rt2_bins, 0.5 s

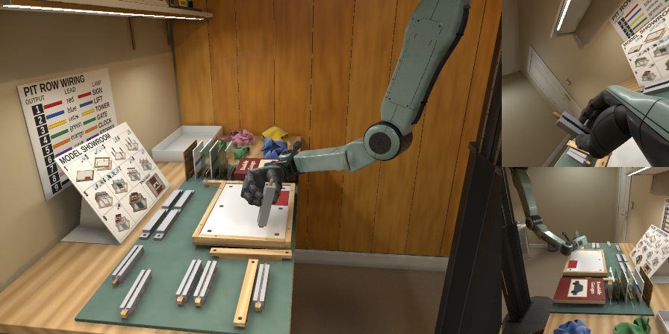R 470 45 154, -29 93 -21, 93 33 16, 18, tips 19 37 148, 31 75 150, 8 75 149, -14 52 68. Base. Camera 329 914 581, 19 -92 -36, -98 -19 -3

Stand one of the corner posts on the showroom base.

0 109 116 120 155 167 93 248 128 128 128 128 128 128 128 128 128 128 128 128 128 128 128
